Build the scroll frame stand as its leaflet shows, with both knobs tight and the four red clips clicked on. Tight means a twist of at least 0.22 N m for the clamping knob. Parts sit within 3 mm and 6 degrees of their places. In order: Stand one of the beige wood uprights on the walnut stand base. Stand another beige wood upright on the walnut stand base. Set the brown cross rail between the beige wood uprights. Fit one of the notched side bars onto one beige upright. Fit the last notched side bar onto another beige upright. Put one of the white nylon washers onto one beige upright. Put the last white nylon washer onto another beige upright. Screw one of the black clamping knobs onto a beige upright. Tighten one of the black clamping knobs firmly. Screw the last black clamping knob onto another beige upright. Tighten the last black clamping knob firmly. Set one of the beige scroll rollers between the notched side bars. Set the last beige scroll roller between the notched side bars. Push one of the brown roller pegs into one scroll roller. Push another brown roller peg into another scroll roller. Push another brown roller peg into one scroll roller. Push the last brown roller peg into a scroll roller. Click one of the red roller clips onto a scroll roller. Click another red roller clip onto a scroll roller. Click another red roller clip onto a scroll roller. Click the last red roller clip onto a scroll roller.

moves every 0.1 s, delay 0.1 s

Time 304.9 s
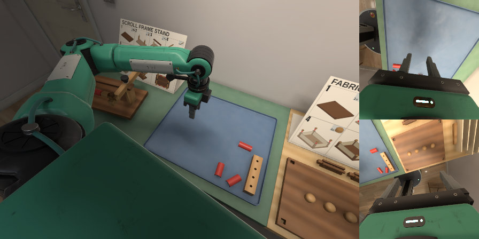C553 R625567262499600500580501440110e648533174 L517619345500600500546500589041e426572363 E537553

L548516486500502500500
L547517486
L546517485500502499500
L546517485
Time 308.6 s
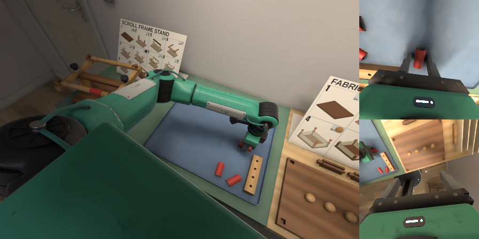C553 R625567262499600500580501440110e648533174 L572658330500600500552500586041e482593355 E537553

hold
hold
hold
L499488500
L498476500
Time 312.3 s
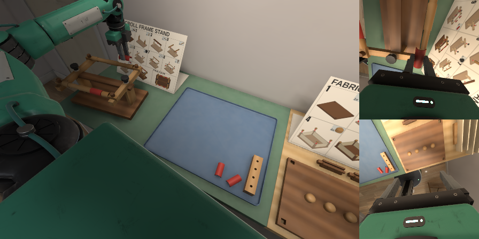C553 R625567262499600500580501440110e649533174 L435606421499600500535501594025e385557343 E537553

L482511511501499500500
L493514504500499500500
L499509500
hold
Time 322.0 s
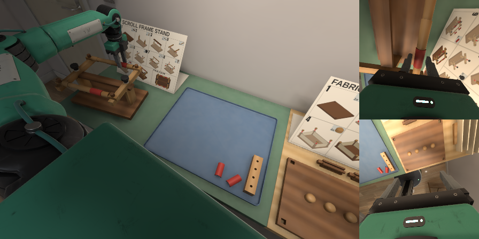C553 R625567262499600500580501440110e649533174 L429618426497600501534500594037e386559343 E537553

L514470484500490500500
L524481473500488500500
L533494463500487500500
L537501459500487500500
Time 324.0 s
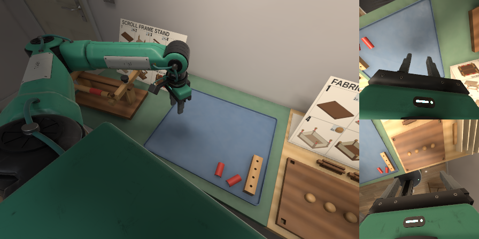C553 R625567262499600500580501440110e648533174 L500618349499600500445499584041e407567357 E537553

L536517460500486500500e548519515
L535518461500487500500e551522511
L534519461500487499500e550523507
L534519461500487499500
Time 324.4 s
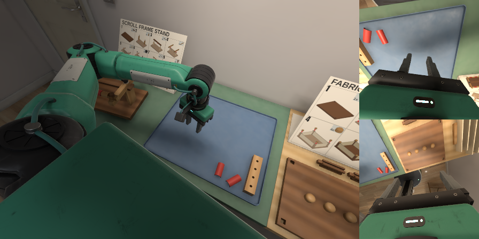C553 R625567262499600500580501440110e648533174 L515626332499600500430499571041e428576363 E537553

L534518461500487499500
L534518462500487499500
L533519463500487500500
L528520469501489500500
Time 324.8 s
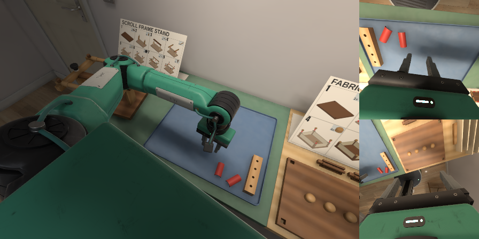C553 R625567262499600500580501440110e648533174 L530634315500600500417500556041e451587363 E537553

L521521476501491499500
L511520486500493499500
L503517494500496499500
L499510499
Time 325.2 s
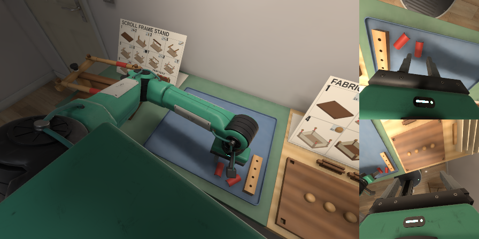C553 R625567262499600500580501440110e648533174 L540643305499600500410499543041e465596358 E537553

L499503500
hold
hold
hold
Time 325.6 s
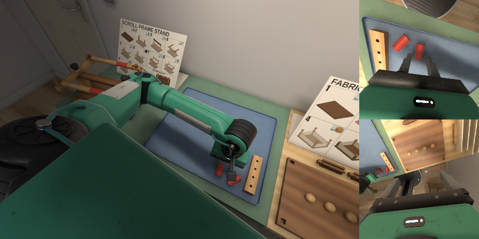C553 R625567262499600500580501440110e648533174 L540646304500600500409500542041e465598358 E537553

hold
L498499501
L497500501
hold
hold
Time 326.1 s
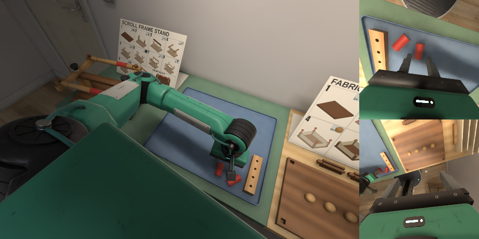C553 R625567262499600500580501440110e648533174 L540646305500600501409500542041e464597358 E537553

L499499500
hold
L499502500
L499507499
L498513499
L498516499
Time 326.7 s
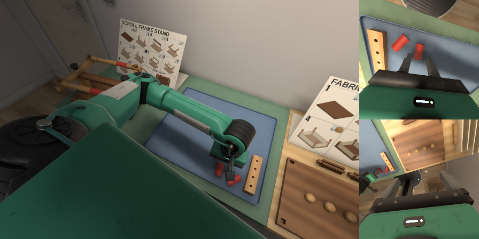C553 R625567262499600500580501440110e648533174 L540648305500600501409500542041e464598357 E537553

L499517499499499500500
L499515499
L499513499500500500500
L499510499e501501499
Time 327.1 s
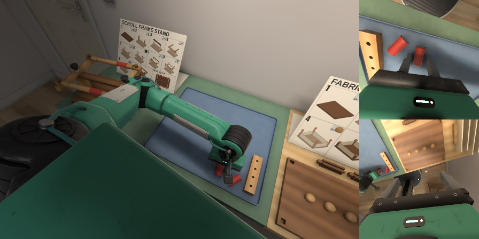C553 R625567262499600500580501440110e648533174 L540655304500600500409500542041e462601356 E537553

L499506499
hold
hold
hold
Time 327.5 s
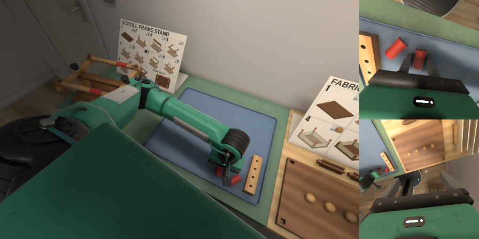C553 R625567262499600500580501440110e648533174 L540658304500600500409500542041e462602355 E537553

L499500500500500500460
hold
hold
hold
hold
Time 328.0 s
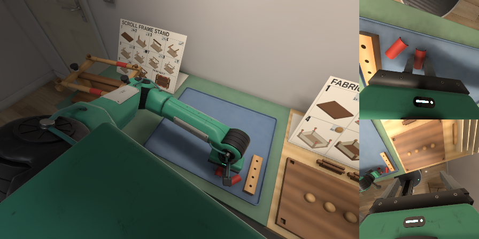C553 R625567262499600500580501440110e648533174 L540658304500600500409500542025e463602356 E537553

hold
L498488500
L498476500500501500500
L496466503500504500500
L491463508500507500500
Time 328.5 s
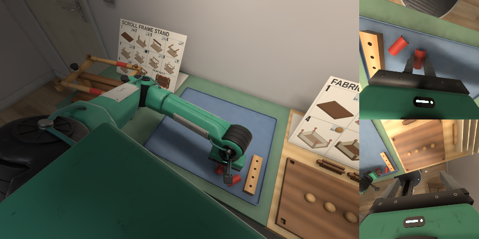C553 R625567262499600500580501440110e648533174 L540652304500600500410500543025e463600356 E537553

L479467519500510500500
L468475529500511500500
L462479534500511500500
L462480535500512501500
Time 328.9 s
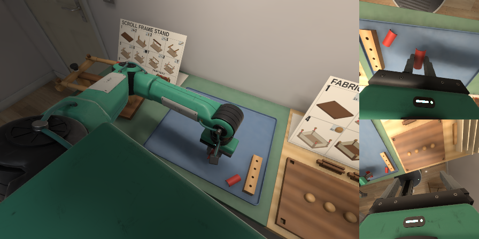C553 R625567262499600500580501440110e648533174 L530639314500600500417500556025e453591362 E537553

L463480535500512501500
L463480534500511500500e448471499
L463480534500511500500
L463480535500511501500
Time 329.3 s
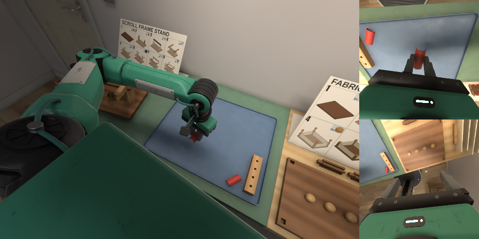C553 R625567262499600500580501440110e648533174 L514630329500600500428500570025e430579363 E537553

L462480534500512501500
L461481533500512500500
L459482531500511500500
L458483530501511500500
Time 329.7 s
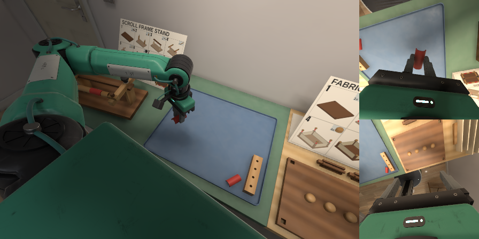C553 R625567262499600500580501440110e648533174 L498622344500600500442500581025e408568357 E537553

L457485528501512500500
L455486527500512500500
L454487525500511500500
L453487524500511500500
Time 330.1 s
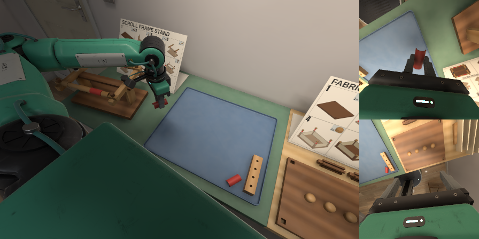C553 R625566262499600500580501440110e648533174 L479615357500600501457499590025e388560345 E537553

L452488524501512501500
L452488523501512501500
L452489521500512500500
L451490520500512500500
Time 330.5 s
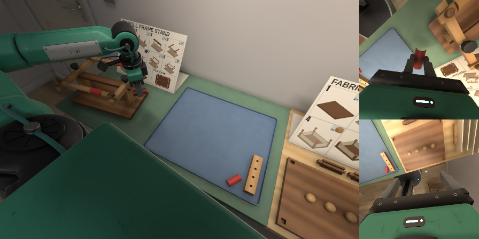C553 R625566262499600500580501440110e649533174 L458610368500600502473498596025e374553331 E537553

L450491518501511500500e480492470
L449493515500511500500e482494470
L448495513500512500500e485491471
L447497511500512500500e486490471
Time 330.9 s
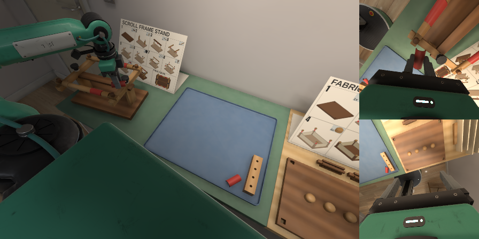C553 R625567262499600500580501440110e649533174 L436608376501600501490499600025e365549317 E537553

L448497510501511500500
L447496510501511500500
L446498509500512501500
L447498509500512501500e494498483
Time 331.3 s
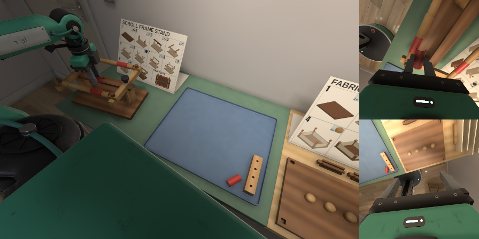C553 R625567262499600500580501440110e649533175 L413607381502600502508498600025e359544305 E537553

L448497509501512500500
L450498508501511500500
L456502506500510500500
L465506505500508500500
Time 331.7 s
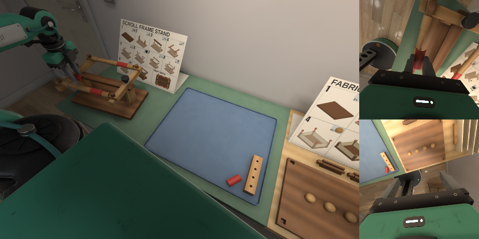C553 R625567262499600500580501440110e649533175 L391607385502600502525498597025e357543297 E537553

L479512503501506501500
L492514501501504501500
L498508499
L500502499
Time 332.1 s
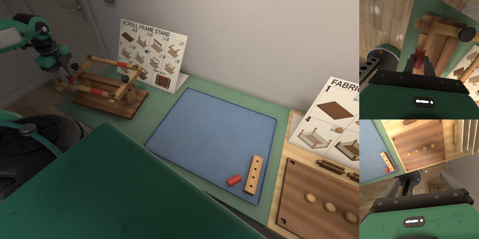C553 R625567262499600500580501440110e649533175 L383612387502600502533497594025e357542297 E537553

hold
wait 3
L501498498
L502498497
Le500504501
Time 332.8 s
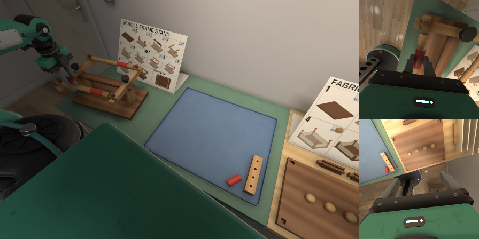C553 R625567262499600500580501440110e649533175 L384612386502600502533497594025e357542297 E537553

hold
hold
hold
L500504500
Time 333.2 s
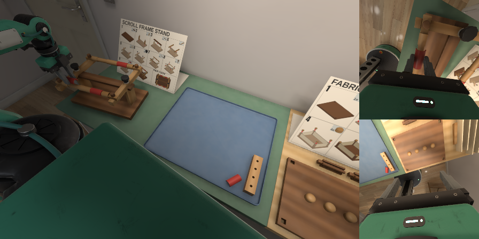C553 R625567262499600500580501440110e649533175 L384612386502600502533497595025e357543296 E537553

L501509500499501500500
L501510500
L500509500
L500507499
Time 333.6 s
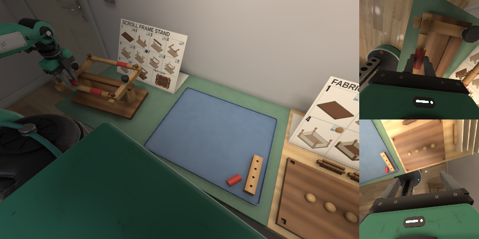C553 R625567262499600500580501440110e649533175 L384616387502600501533499594025e357543298 E537553

L500506498
L500506498
L500505499
hold
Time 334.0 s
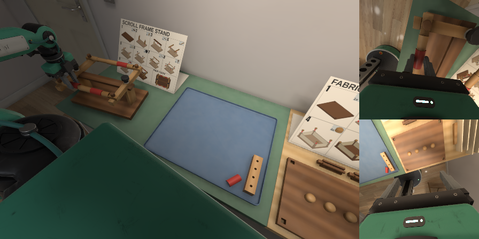C553 R625567262499600500580501440110e649533175 L384619387502600501533498594025e358543299 E537553

L500500499
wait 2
L500502499
L500504499
L501507499
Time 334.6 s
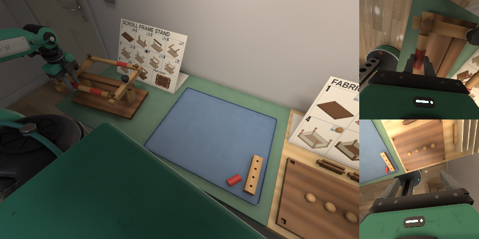C553 R625567262499600500580501440110e649533175 L384620387502600501533498594025e358543299 E537553

L501509500
L501510501
L501512501
hold
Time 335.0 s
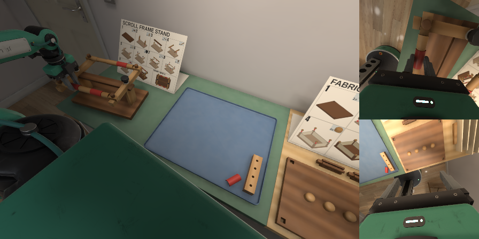C553 R625567263499600500580501440110e649533176 L384621387501600501533499594025e358543301 E537553

L501511502
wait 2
L502508502
L502504503
L502501503
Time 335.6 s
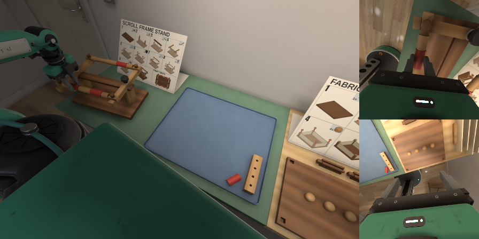C553 R625567263499600500580501440110e649533176 L383621387501600501533499594025e358543300 E537553

L502499502
L501499501
L501499500501501498512
hold
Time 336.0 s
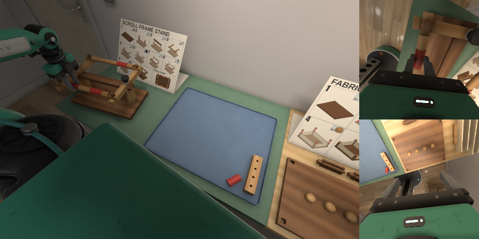C553 R625567263499600500580501440110e649533175 L384620387501600501533499594025e358543300 E537553

hold
hold
hold
hold
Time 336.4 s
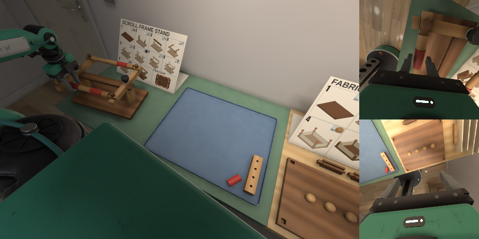C553 R625567262499600500580501440110e649533175 L384620387502600501534498594037e358543299 E537553

hold
hold
L500488498e499503498
L501475498500499500504
L505466497500497500500
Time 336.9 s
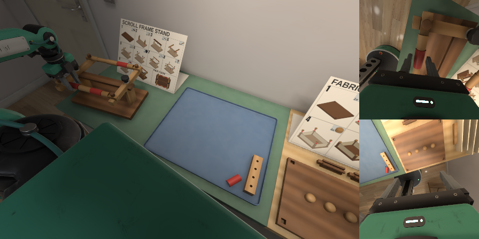C553 R625567262499600500580501440110e649533174 L384619387502600501534498594037e358543298 E537553

L513464495500495500500
L530475491500494501500
L546490488500494501500e501503505
L554498486500495500500
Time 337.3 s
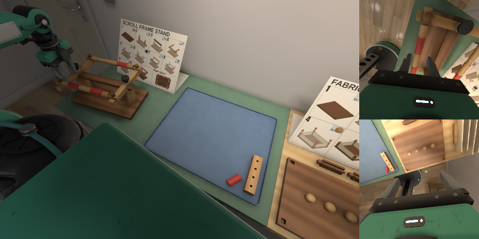C553 R625567262499600500580501440110e649533175 L390606385502600501528498596041e357542297 E537553

L555499486500495500500
L553499485500494500500
L553499485500494499500
L553498485500494499500e509508524
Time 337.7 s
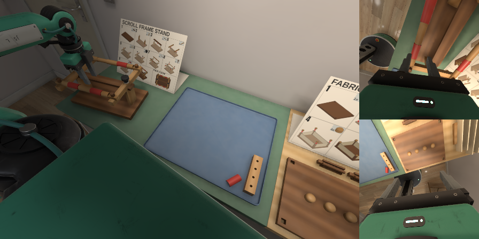C553 R625567262499600500580501440110e649533175 L414605379501600502520498598041e359543302 E537553

L554499485499494500500e511511529
L554499485500494500500e514511532
L553500484500494500500
L552502482500494500500
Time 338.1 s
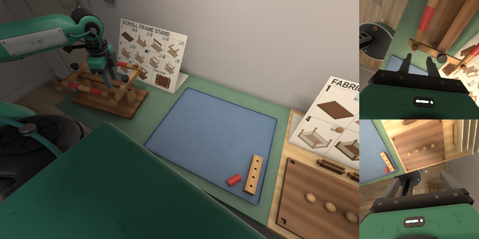C553 R625566262499600500580501440110e649533175 L437605373501600502510498599041e363547314 E537553

L551504479500494500500
L550505477500495499500
L549507476500495499500
L548508475500494500500
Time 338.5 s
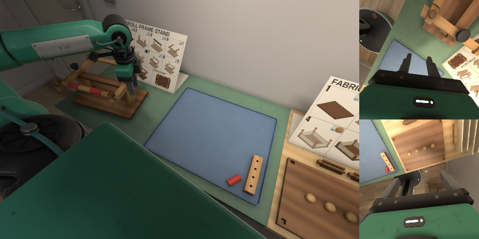C553 R625567262499600500580501440110e649533174 L459607364501600502502498600041e372552329 E537553

L548508474500494500500
L548509473500494500500e538515537
L547509473500494500500
L546509472500494500500
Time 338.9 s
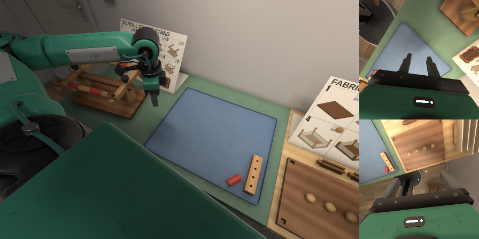C553 R625567262499600500580501440110e648533174 L480611353500600502493498600041e388559345 E537553

L546511471499494499500
L544513469499494499500
L542514468500494500500e556519523
L541515466500494500500e556516520
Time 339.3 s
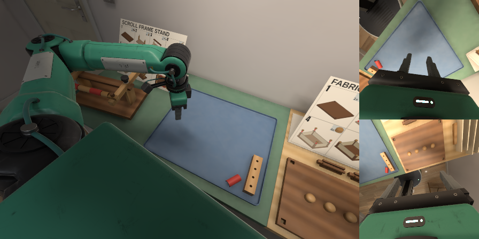C553 R625567262499600500580501440110e648533174 L500616341500600501484499599041e409567358 E537553

L540516466500495499500e557519514
L538517465500495499500e557522509
L537518464500494500500e559523505
L537518464500494500500e559522501
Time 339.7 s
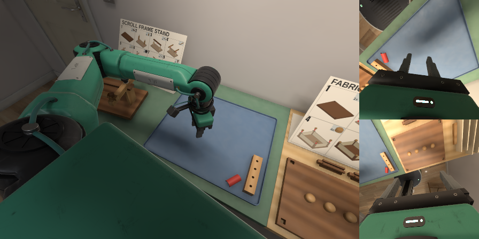C553 R625567262499600500580501440110e648533174 L518623326500600501475499597041e434575365 E537553

L537518464500494499500
L537517464500494499500
L537518464500494500500
L537518465500495500500
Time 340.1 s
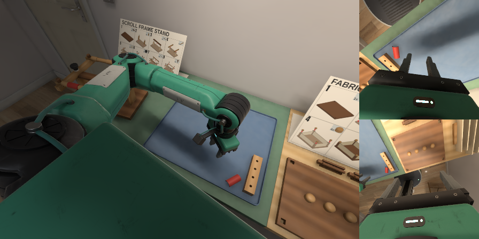C553 R625567262499600500580501440110e648533174 L534631311500600501466499594041e459585363 E537553

L535518466500495499500
L527522472500495499500
L519524481500496499500
L509523490500497499500
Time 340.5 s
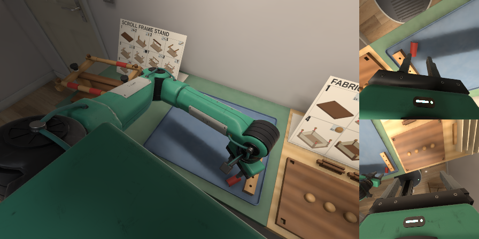C553 R625567262499600500580501440110e648533174 L549640296499600501459499591041e479594356 E537553

L503518497500498499500
L499510499
hold
L499500500
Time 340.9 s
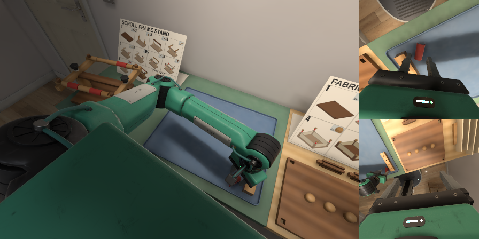C553 R624567262499600500580501440110e648533174 L552648294500600501456499590041e481598353 E537553

hold
hold
hold
L498499500
L497499501
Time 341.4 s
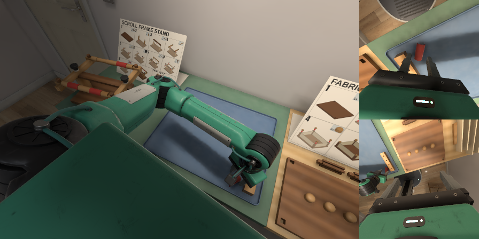C553 R625567262499600500580501440110e648533174 L552648294500600501456499590041e481598353 E537553

hold
hold
hold
L498507499
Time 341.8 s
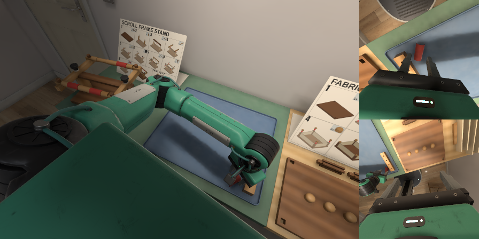C553 R625567262499600500580501440110e648533174 L552648294500600501456499590041e481598353 E537553

L498514499
L498517499
L498517499
L498514500
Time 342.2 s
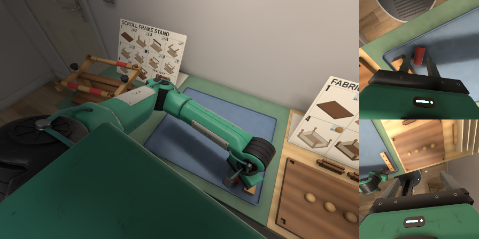C553 R625567262499600500580501440110e648533174 L552654294500600500456499590041e480600352 E537553

L498510500499500500500
hold
hold
L499499499
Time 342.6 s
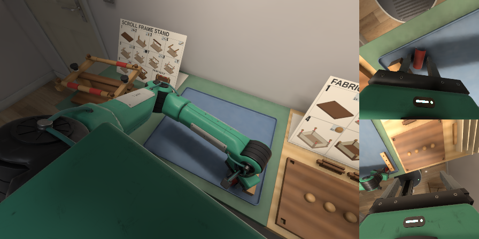C553 R625567262499600500580501440110e648533174 L551658294499600500456500590041e479603352 E537553

hold
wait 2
L499499500500500499460
hold
hold
